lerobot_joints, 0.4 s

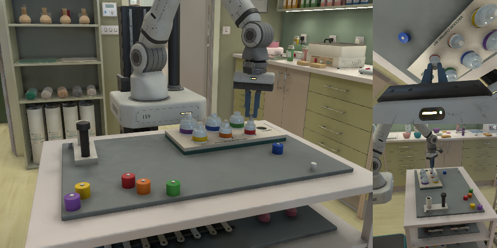R joints -24 26 113 0 42 63, 497 195 99, -1 -1 -100, -63 -78 1, 12. Torso joints 520. Base. Camera 1320 -330 351, -89 35 -29, 36 93 1
{"j1.pos": -24.1, "j2.pos": 25.6, "j3.pos": 112.8, "j4.pos": -0.3, "j5.pos": 42.2, "j6.pos": 63.2, "grip.pos": 11, "t1.pos": 519.9, "forward.pos": 0.0, "left.pos": 0.0, "turn_left.pos": 0.0}

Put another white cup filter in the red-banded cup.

{"j1.pos": -24.1, "j2.pos": 26.9, "j3.pos": 113.2, "j4.pos": -0.4, "j5.pos": 40.5, "j6.pos": 63.2, "grip.pos": 9, "t1.pos": 519.9, "forward.pos": 0.0, "left.pos": 0.0, "turn_left.pos": 0.0}
